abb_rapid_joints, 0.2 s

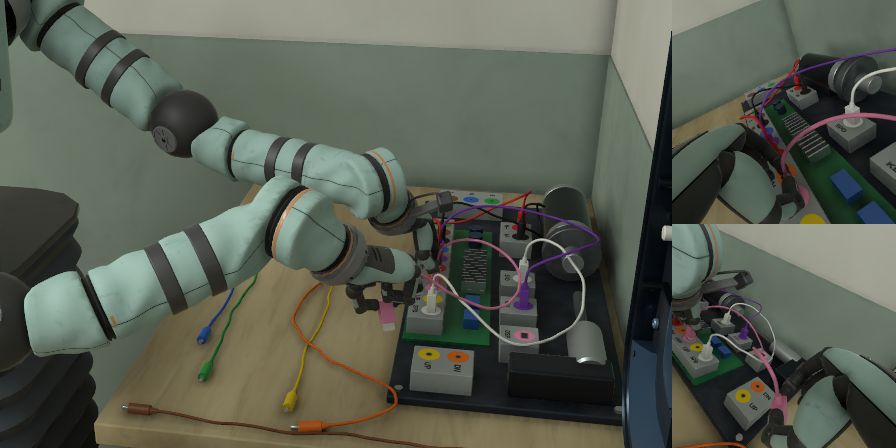R joints 44 23 -24 79 65 -68 38, 597 -72 976, 0 40 -92, 95 29 13, 5, tips 14 24 92, 15 47 94, 5 37 53. L joints 58 -1 -10 39 4 -104 154, 639 172 909, 40 0 -92, -1 -100 0, 0, tips 16 -31 90, 15 -49 91, 5 -36 62. Torso joints 331. Base. Camera 681 -1001 1484, -14 91 -40, 99 16 1
T_ROB_R: MoveAbsJ [44.3,22.7,-24.4,78.8,65.0,-68.1,38.0], vmax, fine, tool0;
T_ROB_R: g_MoveTo 5.4;
T_ROB_R: Set_thumb [13.8,24.4,92.0];
T_ROB_R: Set_index [15.3,47.4,94.4];
T_ROB_R: Set_middle [5.2,37.4,53.2];
T_ROB_L: MoveAbsJ [57.5,-1.5,-9.9,39.4,3.7,-104.0,154.1], vmax, fine, tool0;
T_ROB_L: g_MoveTo 0.0;
T_ROB_L: Set_thumb [15.9,-31.2,89.7];
T_ROB_L: Set_index [15.3,-48.7,91.5];
T_ROB_L: Set_middle [5.0,-36.5,62.3];
Set_torso [331.4];
Set_base [0.0,0.0,0.0];

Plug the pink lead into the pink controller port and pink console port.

T_ROB_R: MoveAbsJ [44.6,22.5,-24.4,78.1,65.1,-67.9,37.7], vmax, fine, tool0;
T_ROB_R: g_MoveTo 0.0;
T_ROB_R: Set_thumb [17.1,45.4,78.9];
T_ROB_R: Set_index [20.7,25.4,76.8];
T_ROB_R: Set_middle [5.2,37.5,53.1];
T_ROB_L: MoveAbsJ [58.6,-1.4,-10.7,35.5,3.4,-101.1,154.5], vmax, fine, tool0;
T_ROB_L: Set_thumb [13.8,-31.1,90.8];
T_ROB_L: Set_index [15.2,-47.7,91.9];
T_ROB_L: Set_middle [4.9,-36.5,62.6];
Set_base [0.0,-0.1,0.0];
